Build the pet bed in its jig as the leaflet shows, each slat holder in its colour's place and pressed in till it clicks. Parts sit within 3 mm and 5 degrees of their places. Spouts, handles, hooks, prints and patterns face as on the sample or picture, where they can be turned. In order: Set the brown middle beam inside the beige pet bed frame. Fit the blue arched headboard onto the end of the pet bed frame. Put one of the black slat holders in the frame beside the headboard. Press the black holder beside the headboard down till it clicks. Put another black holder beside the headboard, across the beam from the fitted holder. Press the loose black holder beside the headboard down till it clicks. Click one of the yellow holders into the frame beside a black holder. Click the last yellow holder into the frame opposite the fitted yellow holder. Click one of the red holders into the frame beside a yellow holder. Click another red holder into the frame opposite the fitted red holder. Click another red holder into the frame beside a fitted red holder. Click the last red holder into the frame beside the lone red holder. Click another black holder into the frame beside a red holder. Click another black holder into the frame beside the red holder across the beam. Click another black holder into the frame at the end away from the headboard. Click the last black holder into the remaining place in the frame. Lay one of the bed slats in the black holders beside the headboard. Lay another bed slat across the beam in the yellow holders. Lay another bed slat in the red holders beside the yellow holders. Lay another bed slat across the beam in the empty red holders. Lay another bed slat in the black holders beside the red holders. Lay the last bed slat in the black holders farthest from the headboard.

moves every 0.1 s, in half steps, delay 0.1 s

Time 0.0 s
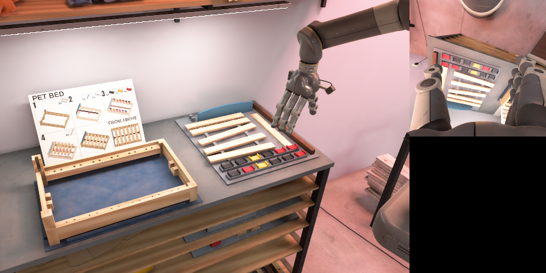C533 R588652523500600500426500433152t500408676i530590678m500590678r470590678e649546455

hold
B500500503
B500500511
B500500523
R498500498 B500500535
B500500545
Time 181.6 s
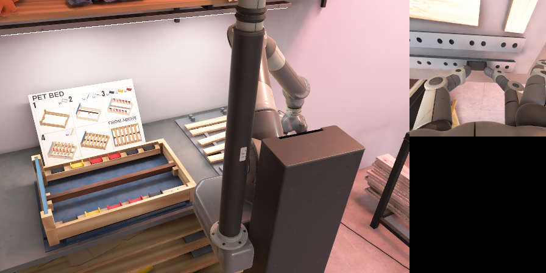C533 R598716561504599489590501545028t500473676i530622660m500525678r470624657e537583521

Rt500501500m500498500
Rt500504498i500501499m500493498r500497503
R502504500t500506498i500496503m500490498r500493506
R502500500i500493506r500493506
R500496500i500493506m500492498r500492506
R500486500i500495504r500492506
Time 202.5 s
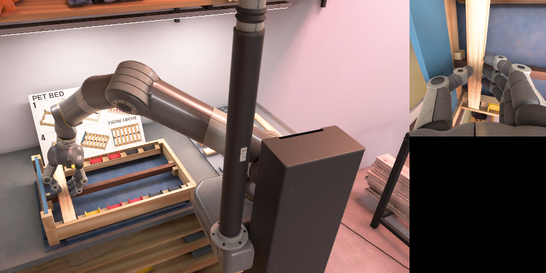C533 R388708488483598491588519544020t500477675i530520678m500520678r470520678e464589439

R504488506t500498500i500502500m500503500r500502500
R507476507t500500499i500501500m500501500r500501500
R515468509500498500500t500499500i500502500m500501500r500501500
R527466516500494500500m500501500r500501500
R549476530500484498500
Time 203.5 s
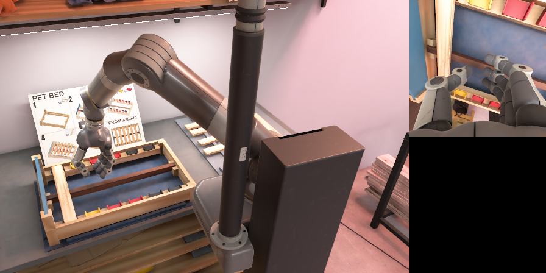C533 R415700505487599490573516566024t500476675i530523678m500523678r470523678e475575450

R593500559502472496500
R593500559502474496500
R593500559502474498500
R591500557502472498500
R593500559504472496500
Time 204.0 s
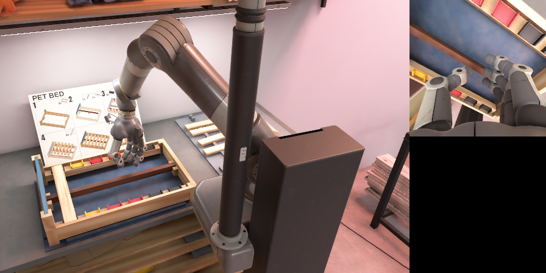C533 R441700522492599489553514583024t500476675i530523678m500523678r470523678e483569463

R593500559504472498500
R591500557502472498500e525492538
R593500557502474498500e523494536
R591500557504474498500
R593500559504472498500
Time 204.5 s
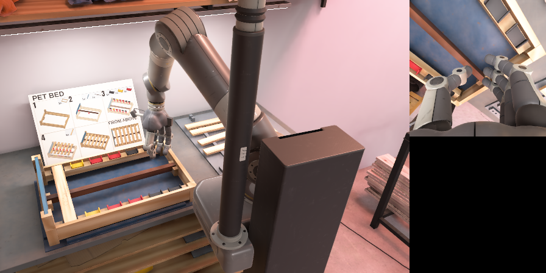C533 R466700538497599490530510595024t500476675i530523678m500523678r470523678e491566474

R593500559504472498500
R591500557504472498500
R591502557504472500500
R591502557504474500500
R593504559504474500500
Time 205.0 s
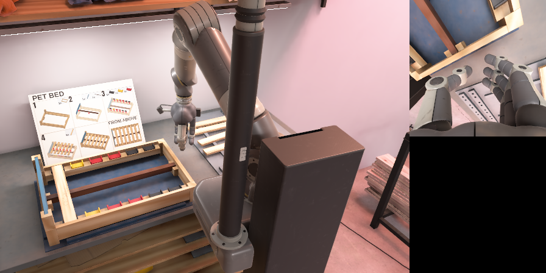C533 R492701554499600493503507600024t500476675i530523678m500523678r470523678e501565486

R593504559502472500500
R593504557502472500500e534510543
R593504557504472500500
R591506557504472500500
R593504557504474500500
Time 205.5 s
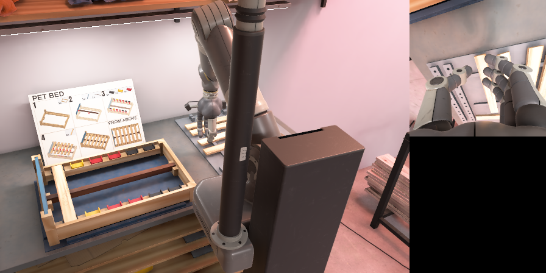C533 R518702571501600496476504597024t500476675i530523678m500523678r470523678e512568499

R593506557504474500500
R591506557504472502500
R580510550504476502500
R566516541504480500500
R540522525502488500500
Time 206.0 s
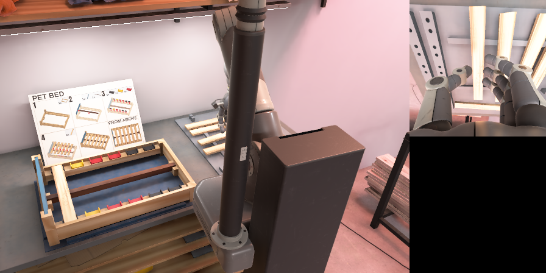C533 R541705585501600498454502589024t500476675i530523678m500523678r470523678e526573511

R519526510502496500500
R506516505
hold
hold
R500500498
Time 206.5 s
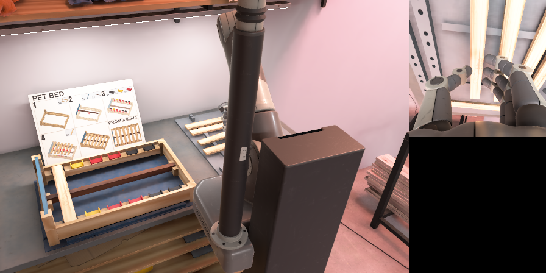C533 R543708587501600499452501588024t500476675i530523678m500523678r470523678e527575513

R500504500
R502526500
R502548500
R500546502
R500530500e495518512
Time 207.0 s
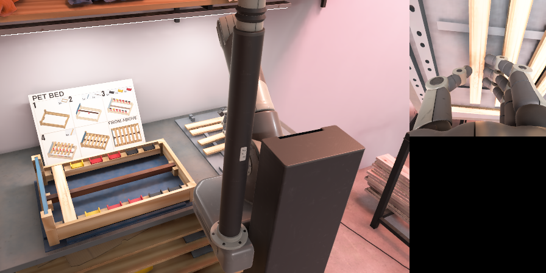C533 R543716587501600499452501588024t500476675i530523678m500523678r470523678e527580517

Re494508504
hold
R500504500t500498501
Rt500502501i500495500m500496500r500496500
Rt500503501r500495500
Rt500504500i500499499m500496500
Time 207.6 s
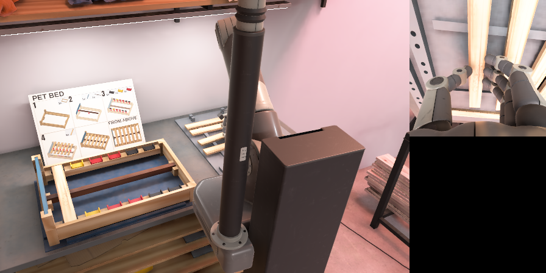C533 R544717587501600499452501588022t500476676i530521679m500521678r470521678e526581517

Rt500505500i500501499m500501500r500501500
Rt500505500
Rt500505500
Rt500505500
Rt500501500r500499500
Rt500504498i500498499m500497499r500497499
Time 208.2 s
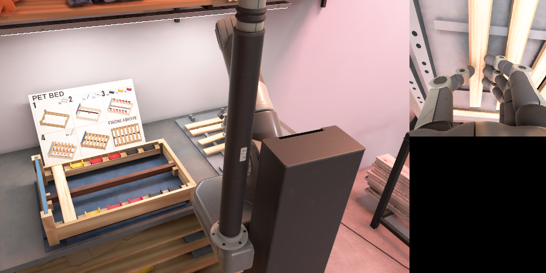C533 R544717587501600499452501588015t500482676i530520677m500520678r470521678e526580517

Rt500507497i500496499m500495499r500495499
Rt500509496i500495499m500494498r500494498
R498502500m500495499
R500498500
R500488500
R498476498
R485468491500504500500
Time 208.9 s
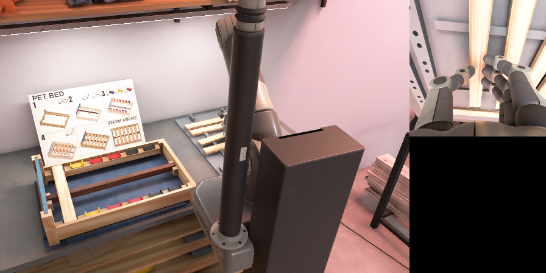C533 R544715587501600499452501588015t500482675i530520678m500520678r470520678e527580517

R470462482500510500500
R449462468498518500500
R430464456498524500500
R418466449500528500500
R413468445500530500500
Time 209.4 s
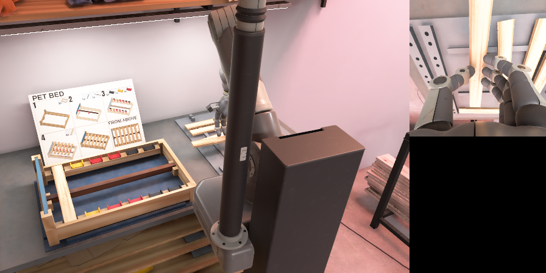C533 R528705577500600499469501595015t500482675i530520678m500520678r470520678e518570504

R411474443498528500500
R411480443498528502500e453480446
R411486445498530502500
R409490443500530500500
R409492443500530500500
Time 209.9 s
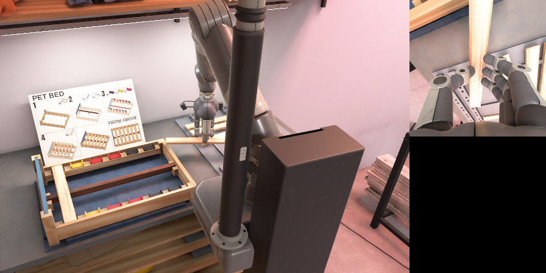C533 R503699561499600500498500600015t500482675i530520678m500520678r470520678e506564488

R411494441498528500500
R409496443498528502500
R409496443500530502500
R409494443500530500500
R409494441498528500500
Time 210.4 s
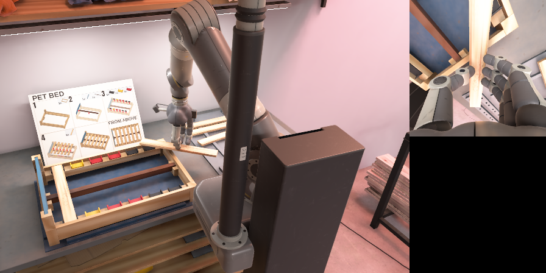C533 R478698545498600500526501597015t500482675i530520678m500520678r470520678e496562474

R409496441498528502500e461508445
R411496443500530502500e461510443
R409496443500530500500e466510447
R409496443500528500500
R411496445500528502500
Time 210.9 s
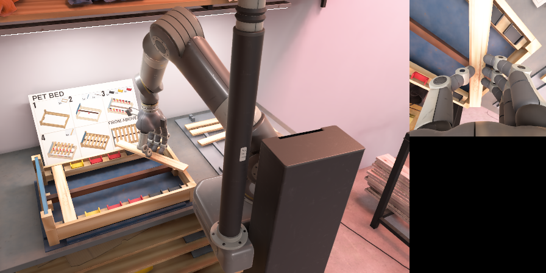C533 R453697529498600500552501585015t500482675i530520678m500520678r470520678e486565459

R411494443500530502500
R411496441500530500500
R409496443500530500500
R409496443500530502500
R411496443500528502500
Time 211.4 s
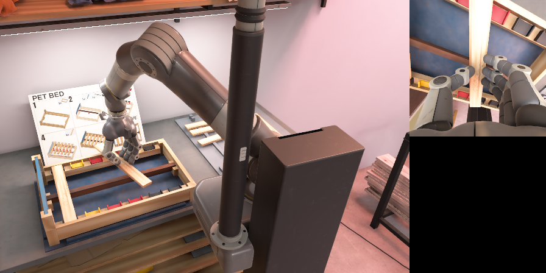C533 R430696514498600501573501569015t500482675i530520678m500520678r470520678e479570448

R411496443500528502500e466538449
R411498445500528502500e466542451
R422502450500524500500e473540462
R439508461500520500500e478536474
R462518477500512502500e483526487
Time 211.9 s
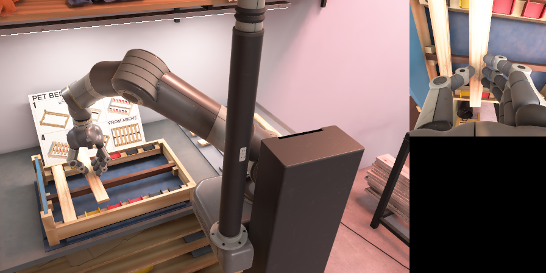C533 R405696498498600502589501547015t500482675i530520678m500520678r470520678e469583434

R483524489500504502500e488516495
R496516496e494508500
Re500500502
hold
hold
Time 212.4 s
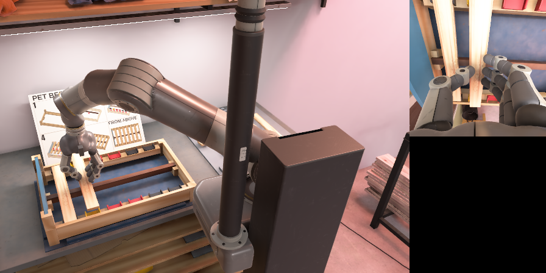C533 R403699497498600502589501545015t500482675i530520678m500520678r470520678e467585433

R498508498
R496518496
R498518496
R500514498502500500500
R504510496
